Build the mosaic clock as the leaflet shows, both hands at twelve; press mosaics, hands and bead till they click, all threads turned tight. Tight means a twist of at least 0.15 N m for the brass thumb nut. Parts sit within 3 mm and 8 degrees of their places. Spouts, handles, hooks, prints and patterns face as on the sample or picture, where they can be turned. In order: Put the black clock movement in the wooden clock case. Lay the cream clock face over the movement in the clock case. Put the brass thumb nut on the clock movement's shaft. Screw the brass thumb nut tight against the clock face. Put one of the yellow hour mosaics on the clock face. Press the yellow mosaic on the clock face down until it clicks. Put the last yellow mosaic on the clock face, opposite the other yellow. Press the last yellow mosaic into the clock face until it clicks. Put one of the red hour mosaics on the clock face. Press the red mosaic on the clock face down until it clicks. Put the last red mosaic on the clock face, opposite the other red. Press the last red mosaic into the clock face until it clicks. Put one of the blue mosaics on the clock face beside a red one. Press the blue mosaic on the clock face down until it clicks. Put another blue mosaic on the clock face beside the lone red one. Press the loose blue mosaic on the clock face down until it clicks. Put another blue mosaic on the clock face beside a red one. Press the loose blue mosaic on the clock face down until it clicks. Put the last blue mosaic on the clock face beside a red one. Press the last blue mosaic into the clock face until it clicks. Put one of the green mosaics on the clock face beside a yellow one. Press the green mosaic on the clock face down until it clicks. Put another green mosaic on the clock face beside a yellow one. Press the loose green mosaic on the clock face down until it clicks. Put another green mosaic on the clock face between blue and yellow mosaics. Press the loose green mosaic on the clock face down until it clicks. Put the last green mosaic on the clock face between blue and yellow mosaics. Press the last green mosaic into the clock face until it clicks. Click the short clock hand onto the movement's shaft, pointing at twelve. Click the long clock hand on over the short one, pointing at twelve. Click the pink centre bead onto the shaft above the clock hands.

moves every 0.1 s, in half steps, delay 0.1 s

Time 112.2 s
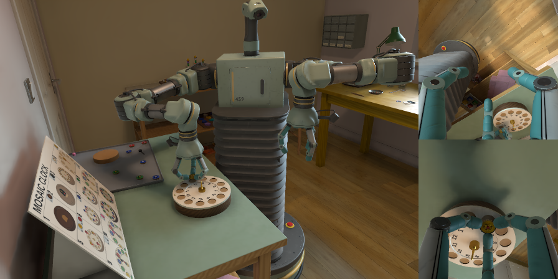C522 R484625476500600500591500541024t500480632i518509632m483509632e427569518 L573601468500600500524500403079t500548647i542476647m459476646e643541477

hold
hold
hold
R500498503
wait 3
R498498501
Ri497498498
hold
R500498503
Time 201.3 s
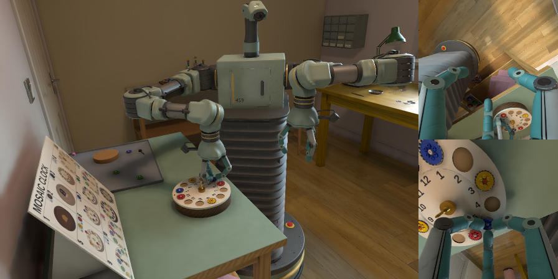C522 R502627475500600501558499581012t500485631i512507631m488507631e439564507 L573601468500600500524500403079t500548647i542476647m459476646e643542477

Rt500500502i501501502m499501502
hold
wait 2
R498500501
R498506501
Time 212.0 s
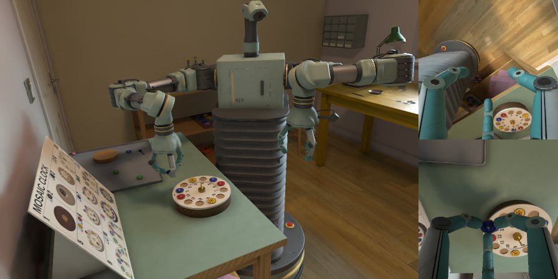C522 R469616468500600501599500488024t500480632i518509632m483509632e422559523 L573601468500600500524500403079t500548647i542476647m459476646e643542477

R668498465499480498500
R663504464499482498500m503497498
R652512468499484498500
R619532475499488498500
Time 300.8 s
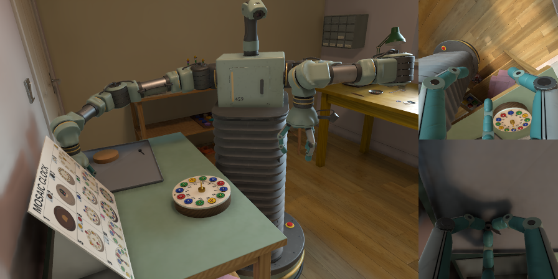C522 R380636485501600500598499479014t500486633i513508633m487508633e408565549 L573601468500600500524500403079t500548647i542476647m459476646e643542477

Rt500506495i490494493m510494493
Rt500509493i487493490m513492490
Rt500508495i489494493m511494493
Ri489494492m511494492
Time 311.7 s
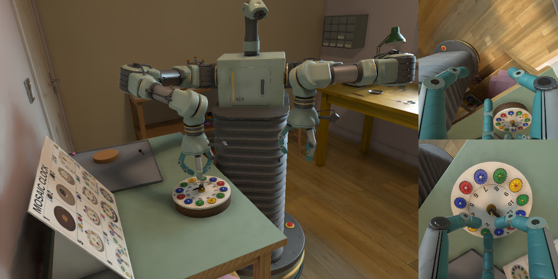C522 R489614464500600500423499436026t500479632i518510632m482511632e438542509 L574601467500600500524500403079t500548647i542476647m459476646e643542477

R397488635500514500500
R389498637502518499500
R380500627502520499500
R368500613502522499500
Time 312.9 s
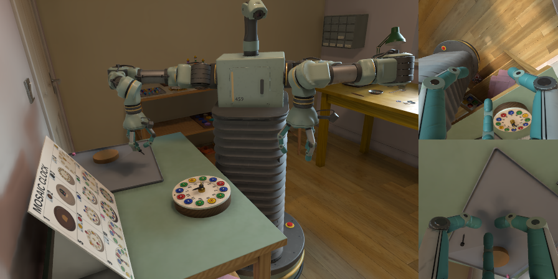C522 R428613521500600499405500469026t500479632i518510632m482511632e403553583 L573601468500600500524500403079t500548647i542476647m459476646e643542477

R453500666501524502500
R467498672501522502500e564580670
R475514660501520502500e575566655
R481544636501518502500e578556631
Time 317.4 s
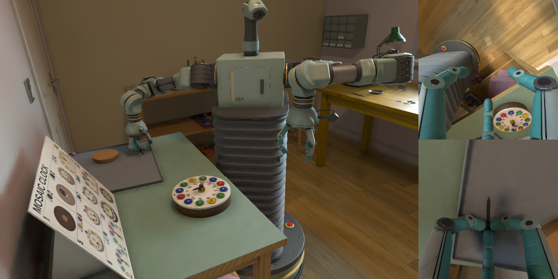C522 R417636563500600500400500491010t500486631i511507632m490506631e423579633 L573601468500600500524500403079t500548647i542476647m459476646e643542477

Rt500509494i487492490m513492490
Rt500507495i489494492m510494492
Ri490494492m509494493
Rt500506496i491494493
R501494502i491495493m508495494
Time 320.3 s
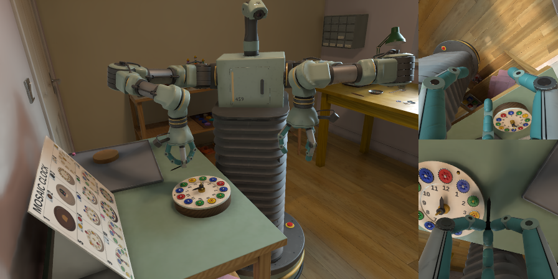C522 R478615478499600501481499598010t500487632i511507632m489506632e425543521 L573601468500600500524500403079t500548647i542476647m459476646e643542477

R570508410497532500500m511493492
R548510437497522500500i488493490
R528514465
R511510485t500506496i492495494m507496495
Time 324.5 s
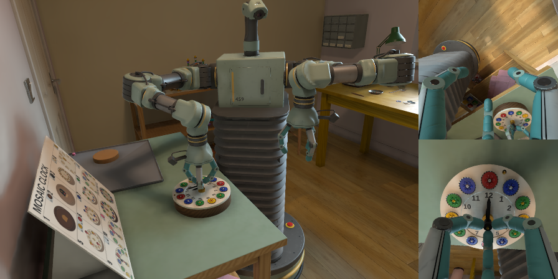C522 R492623460500600500501500600016t500483632i514508632m487507632e440549506 L573601468500600500524500403079t500548647i542476647m459476646e643542477

Rt500504501i496498501m504498501
Ri495497500
Rt500503497i495497496m505497496
hold
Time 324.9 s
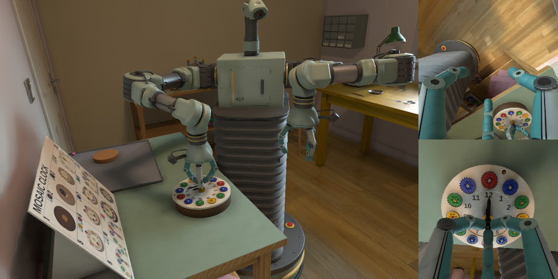C522 R492622460500600500501500600010t500487633i511506634m489506634e440549506 L573601468500600500524500403079t500548647i542476647m459476646e643542477

hold
Rt500504498
Rt500504498i495497496m506497496
Ri494496496
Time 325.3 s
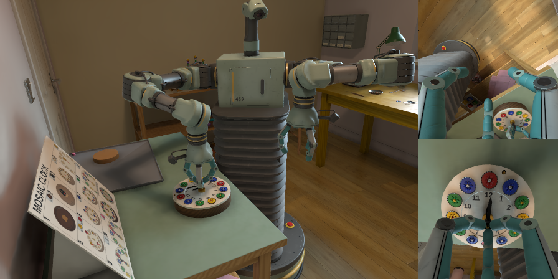C522 R492622460500600500501500600010t500487632i510506633m489506633e440549506 L573601468500600500524500403079t500548647i542476647m459476646e643542477

Rt500505497i493496495m507496495
hold
Rt500506496i492495494m508495494
R500498503500494500500t500507496i491494493m509495493
R500498503500488500500m510494493
R500498503500486500500t500508495i490493492m511494492
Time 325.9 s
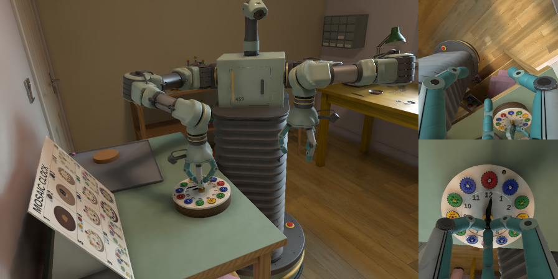C522 R492622460500600500500500600010t500487632i510506633m489506632e440549506 L573601468500600500524500403079t500548647i542476647m459476646e643542477

R500502503500490500500i489493491
R498508501t500509495m512493491
R498516501t500509494i488492490m512493490
R500524503t500510494m513492490
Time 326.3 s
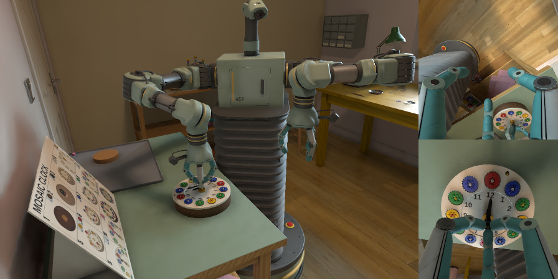C522 R492622460500600500494500600009t500487632i510506633m489506632e441548506 L573601468500600500524500403079t500548647i542476647m459476646e643542477

R500532503i487491489m514492489
R500538503t500510494i486491489
R498540504t500511493i485491488m515491488
R498540504
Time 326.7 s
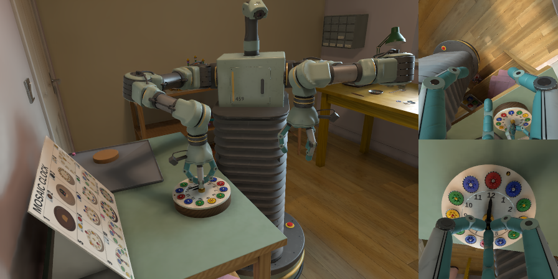C522 R492623460500600499494501600010t500487631i511507632m489507631e441549506 L574601468500600500524500403079t500548647i542476647m459476646e643542477

R498538504t500512494i484490488m516490489
R498528504
R498512504t500512494i483489488m517489488
R498504504t500506497i491494495m509494495
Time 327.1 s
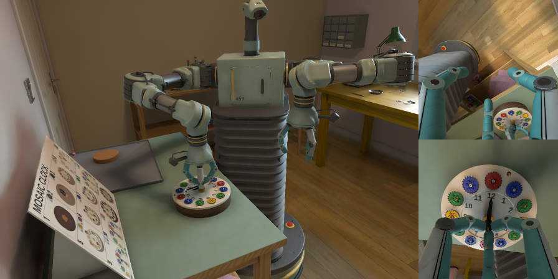C522 R492623460500600499494501600010t500487630i511507630m489507630e441550506 L574601468500600500524500403079t500548647i542476647m459476646e643542477

R498502504t500500499i499500500m501500500
R498500504t500498500i501501500m499501500
R498498504t500497500i502501500m498501500
R498496504t500495500i504502500m496502500
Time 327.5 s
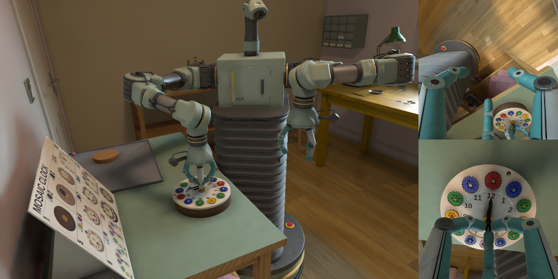C522 R492623460500600500494500600011t500486630i511508630m489508630e441549506 L573601467500600500524500403079t500548647i542476647m459476646e643542477

Rt500497500
R500494503t500497501i504502501m496502501
Rt500497502i503501502m497501502
Rt500497502i503501502m497501502
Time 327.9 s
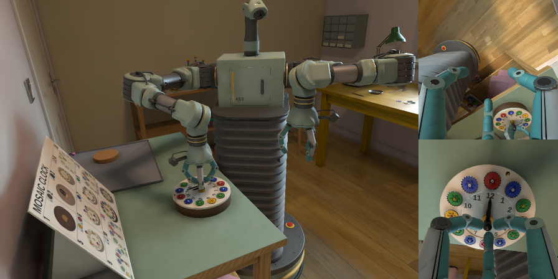C522 R492623460500600500494500600020t500482630i515510631m485510631e441549506 L573601468500600500524500403079t500548647i542476647m459476646e643542477

hold
hold
R500492503i501500500
R497484505
R482474516
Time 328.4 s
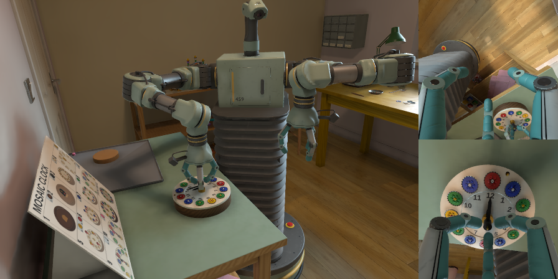C522 R492622460500600500494500600025t500480632i518510633m483510632e441549506 L573601468500600500524500403079t500548647i542476647m459476646e643542477

R461468529m499500500
R427472550500502500500
R398482568500504500500i499500500m500499500
R375492585500510500500t500503499i496498498m504498498
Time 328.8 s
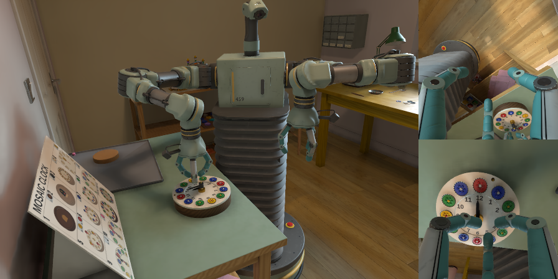C522 R485618465500600500494500600026t500479632i518510633m482510632e436546510 L574601468500600500524500403079t500548647i542476647m459476646e643542477

R366498593500516500500t500502500i499499500m502499500
R362498597500524500500t500503499i496497498m504498498
R362500597500530500500t500499501i501500501m499501501
R360498596500536500500t500499501m499501501
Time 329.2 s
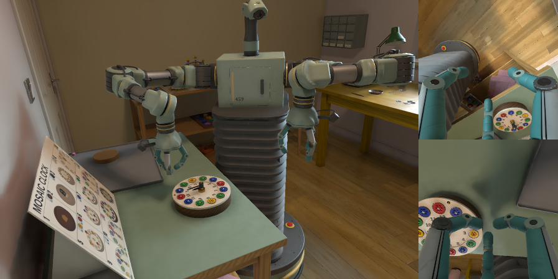C522 R463618479500600500504500600019t500482631i515508631m485508631e419546528 L573601468500600500524500403079t500548647i542476647m459476646e643542477

R362500597500540500500
R360500598501544502500
R360500598501548502500
R362498597501552502500
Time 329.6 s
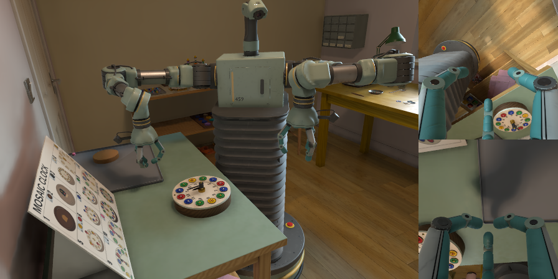C522 R440618494500600500526500597022t500481633i516509632m484510632e407549553 L573601468500600500524500403079t500548647i542476647m459476646e643542477

R360500596500554500500
R360500596500556500500
R360500596500558500500
R362498597501558502500
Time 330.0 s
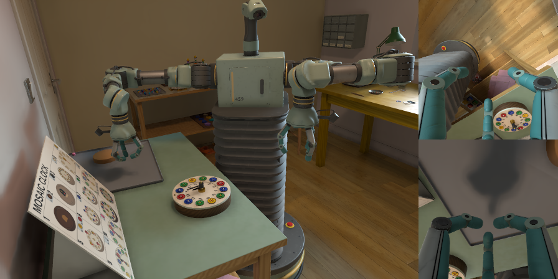C522 R417618510500600500554500584022t500481633i516509633m484510632e403553576 L573601468500600500524500403079t500548647i542476647m459476646e643542477

R362498597501558502500
R362498597501558502500
R362498597501556502500
R362498597501556502500e511522552 Le499500498
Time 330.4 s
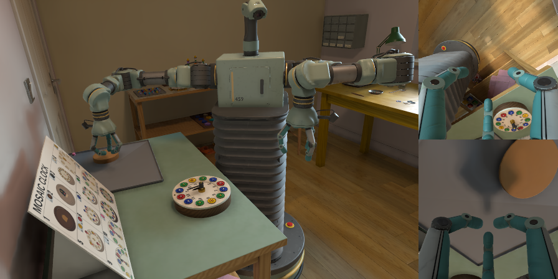C522 R394619525501600500578500562022t500481633i516509633m484510632e404558594 L573601468500600500524500403079t500548647i542476647m459476646e643542477

R363498596501554502500
R363500596500550500500
R363500596500546500500
R362498597501542502500
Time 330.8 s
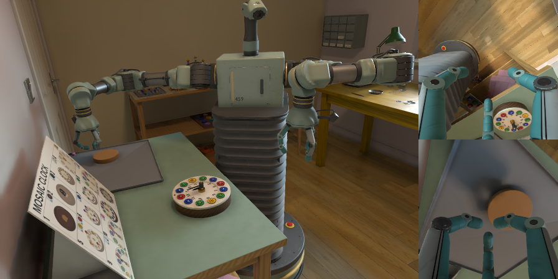C522 R371619540501600500593499536022t500481633i516509633m484510632e405561601 L573601468500600500524500403079t500548647i542476647m459476646e643542477

R363498596501538502500
R372508588501532502500
R385522582501528502500
R414540559501522504500
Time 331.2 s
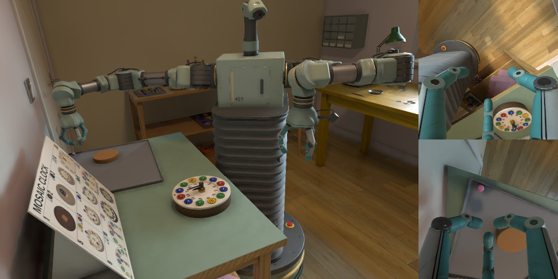C522 R349620555502600500599498516022t500481633i516509633m484510632e405560599 L573601468500600500524500403079t500548647i542476647m459476646e643542477

R444554539501516504500
R472550519
R489536509500504503500
R500518503
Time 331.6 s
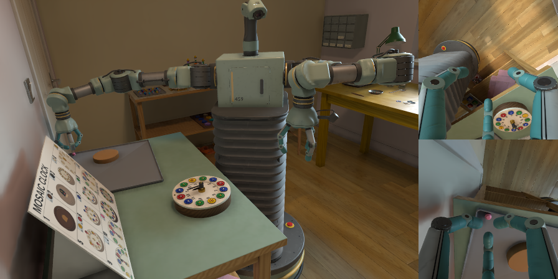C522 R339629562501600501600499507022t500481633i516509633m484510632e403559590 L573601468500600500524500403079t500548647i542476647m459476646e643542477

R503506500
hold
hold
hold
hold
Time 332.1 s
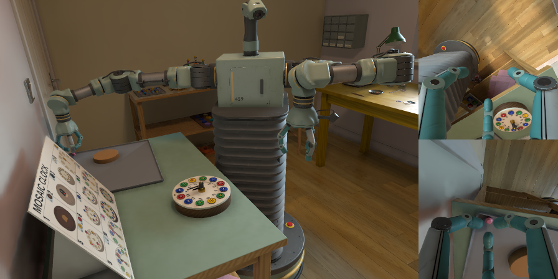C522 R339631562500600500600500507022t500481633i516509633m484510632e403559589 L573601468500600500524500403079t500548647i542476647m459476646e643542477

hold
R506494500
R508494501
hold
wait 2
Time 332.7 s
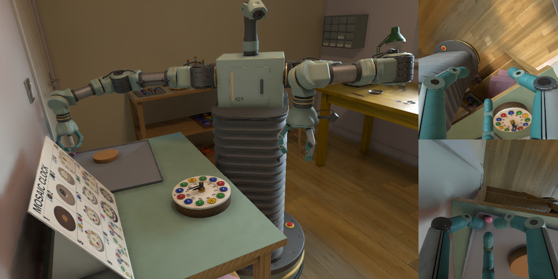C522 R340631562500600500600500507022t500481633i516509633m484510632e403559590 L573601468500600500524500403079t500548647i542476647m459476646e643542477

hold
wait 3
R503502503500510500500t500505500i496498500m504498500
R503506503500520500500
R503510503500528500500t500505500i495498500m504498500
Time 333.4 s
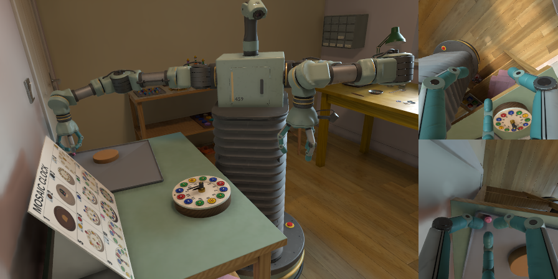C522 R340631562501600500600499504018t500483633i515508633m485509632e403559590 L573601468500600500524500403079t500548647i542476647m459476646e643542477

R504510502500528500500t500504500i495498500m504497500
R504508502500522500500t500499500i499500500m500499500
Rt500504497i493496495m507496496
R501502502t500502500i498499500m502499500
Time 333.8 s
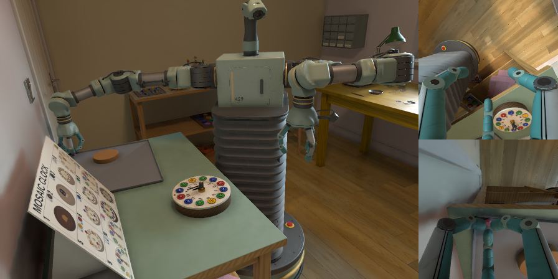C522 R340633562501600500599499490010t500487632i511507633m489506632e403560589 L573601468500600500524500403079t500548647i542476647m459476646e643542477

R501502502t500505497i494496496m506497496
R504504502t500509495i489493492m511494492
R504506502t500501500i499499500m501499500
R506504500t500500501i498500500m502499500
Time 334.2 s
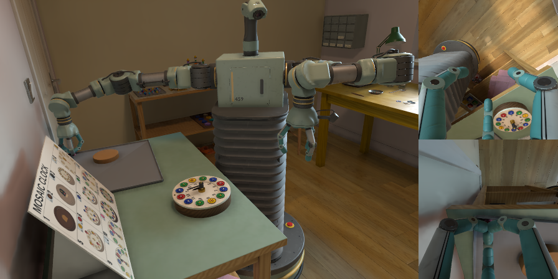C522 R340634562501600500599499489000t500492630i506503629m494504630e403560588 L573601468500600500524500403079t500548647i542476647m459476646e643542477

R506500498t500498503i503503503m497502503
R509500495
R512500489t500498502
R514500488i502501502
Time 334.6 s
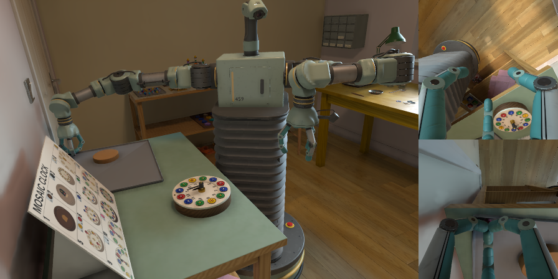C522 R340634561501600500599500489003t500491631i507504631m491505632e403560588 L573601468500600500524500403079t500548647i542476647m459476646e643542477

R515500487t500497503
R516500488i503501503
R516500488t500497503i503502503
R513502491t500497503
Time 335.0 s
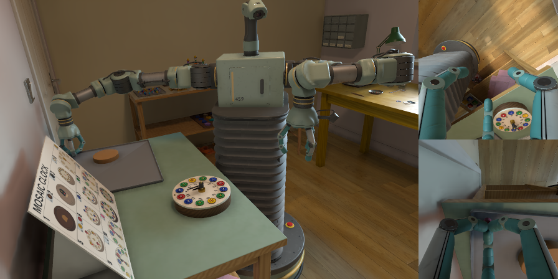C522 R342634559500600500599500489004t500491631i508504631m491505633e403560590 L573601468500600500524500403079t500548647i542476647m459476646e643542477

R510502494
R507500496t500497504i503502503
R506498498t500497504i503503503
R503494500
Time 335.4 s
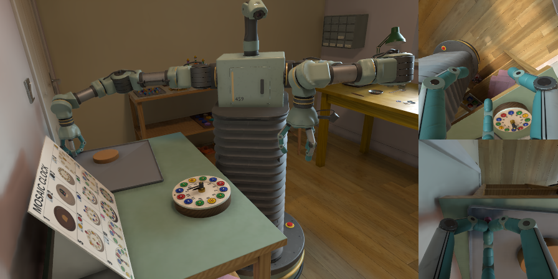C522 R343634558500600500599500489004t500490632i509504632m491505633e403560591 L573601468500600500524500403079t500548647i542476647m459476646e643542477

Rt500492503i507505503m496502500
R501494504t500483503i513509502m491505500
R500492506t500482503i510506500
R499490508t500485501i504502498
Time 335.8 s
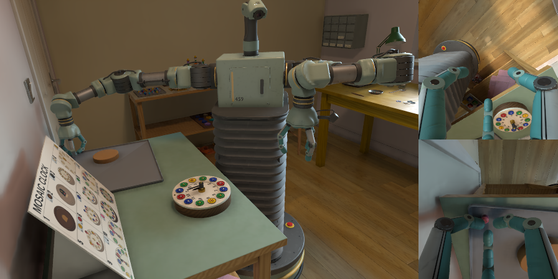C522 R343633558501600500599499489022t500481634i517511635m486508633e403560591 L573601468500600500524500403079t500548647i542476647m459476646e643542477

R496490511
R497490508t500503498
R498490507t500508499i499499500
Rt500508499i499499500
